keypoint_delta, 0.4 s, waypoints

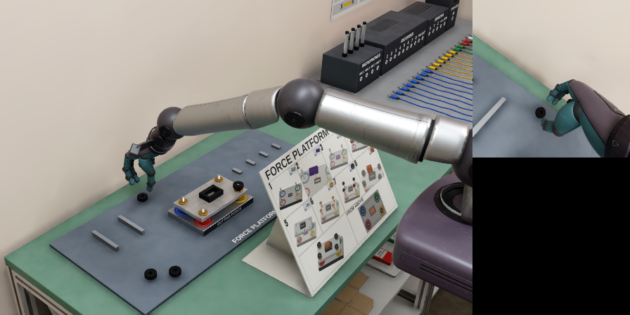R -236 887 1290, 1 100 -1, -78 1 62, 39, tips 15 19 124, 24 74 125, 6 74 125, -10 40 66, -22 39 60. Base. Camera 951, 1 53 85, 100 -1 0

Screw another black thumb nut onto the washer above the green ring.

R501540500498501501498500501t500500500m500500500l500500500 B500500500
